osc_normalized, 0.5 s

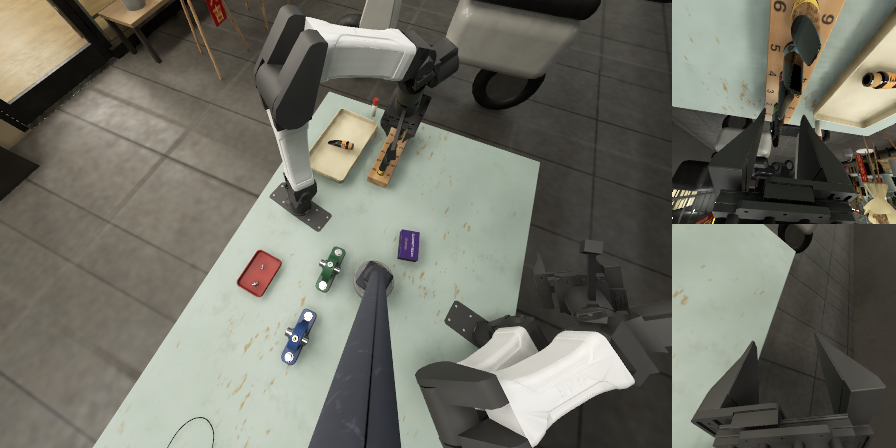R 284 -305 124, 81 7 -58, 48 -63 61, 75. L 369 175 104, 40 7 -91, -18 98 0, 46. Camera -115 33 619, 29 22 -93, 60 -80 0

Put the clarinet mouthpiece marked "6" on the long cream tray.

[0.000, 0.000, 0.000, 0.000, 0.000, 0.000, -1.00, 0.007, 0.007, -0.316, 0.001, -0.003, 0.014, -0.21]
